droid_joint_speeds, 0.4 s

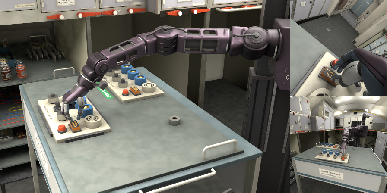R joints 44 93 -62 47 93 -43 18, 303 -756 872, 0 0 -100, 52 -86 -1, 12, tips 13 27 105, 20 52 105, 6 52 105, -8 34 56, -18 33 50. Torso joints 586. Base. Camera 1343 -357 1438, -90 -14 -41, -15 99 0

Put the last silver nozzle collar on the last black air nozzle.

[0.12, 0.46, -0.29, 1.02, 0.09, 0.24, -0.03, 0.23, 0.000, -0.041, 0.000, 0.000, 0.042, 0.000, 0.000, 0.042, 0.000, 0.000, 0.000, 0.000, 0.000, 0.000, 0.000, -0.002, 0.000, 0.000, 0.000]
